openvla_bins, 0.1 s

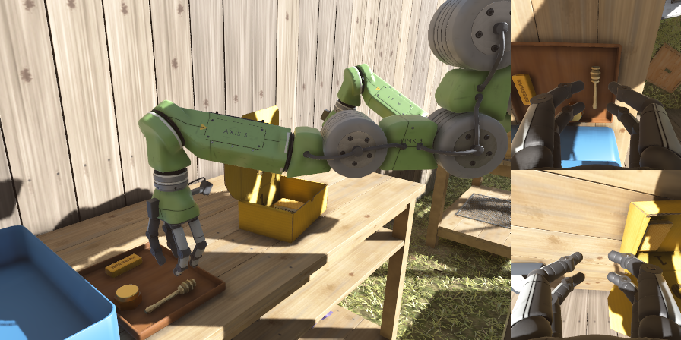R 207 -45 1202, -32 82 48, -53 27 -81, 36, tips 18 -26 146, 18 26 146, -18 26 146, -18 -26 146. L -147 168 733, 0 95 32, 73 22 -64, 34, tips 18 25 147, 18 -25 147, -18 -25 146, -18 25 147. Base. Camera 480, 0 -95 -32

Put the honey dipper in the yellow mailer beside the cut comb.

128 128 128 128 128 128 74 128 128 128 128 128 128 128 128 128 128 128 128 127 137 132 128 128 128 69 128 128 128 128 128 128 128 128 128 128 128 128 128 128 128
